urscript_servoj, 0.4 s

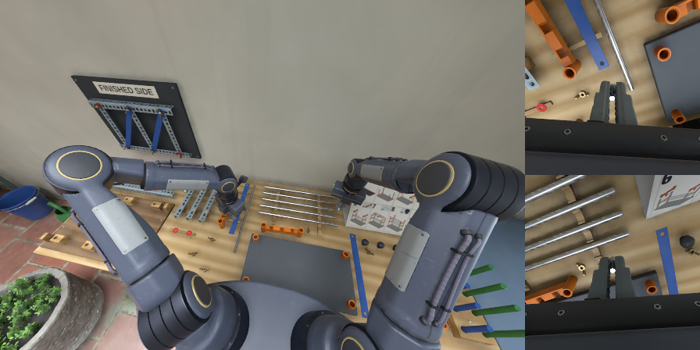R joints -10 41 -16 90 -12 50 21, 518 -225 961, 0 0 -100, -25 -97 0, 6. L joints 41 38 55 119 -61 60 24, 387 206 960, 0 -1 -100, -46 -89 1, 6. Torso joints 580. Base. Camera 51 16 1594, 67 14 -73, 20 -98 0
servoj([-0.1782, 0.7135, -0.2766, 1.5708, -0.2160, 0.8773, 0.3598]) # right
rq_move(241) # right
servoj([0.7115, 0.6549, 0.9549, 2.0815, -1.0593, 1.0546, 0.4144]) # left
rq_move(241) # left
set_torso([0.580])
set_base([0.000, 0.000, 0.0000])

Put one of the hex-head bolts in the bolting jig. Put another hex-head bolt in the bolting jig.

servoj([-0.3635, 0.8501, -0.2136, 1.4610, -0.2204, 0.9336, 0.4564]) # right
rq_move(255) # right
servoj([0.7112, 0.6558, 0.9563, 2.0803, -1.0581, 1.0541, 0.4112]) # left
rq_move(255) # left
set_base([0.000, 0.000, -0.0001])
